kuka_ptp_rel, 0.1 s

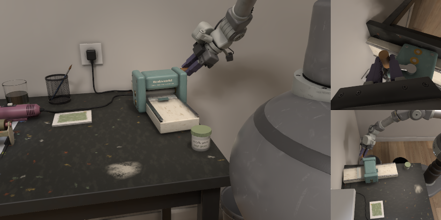R joints 11 81 6 49 -122 -40 19, 773 31 118, 47 56 -69, -79 -8 -60, 21. Torso joints 215. Camera -283 313 379, 92 -17 -36, -19 -98 -1

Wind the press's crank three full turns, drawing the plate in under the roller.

PTP_REL {A1 0.45, A2 2.05, A3 1.07, A4 -1.17, A5 -0.52, A6 0.59, A7 -0.94}
GRIP(19.1)
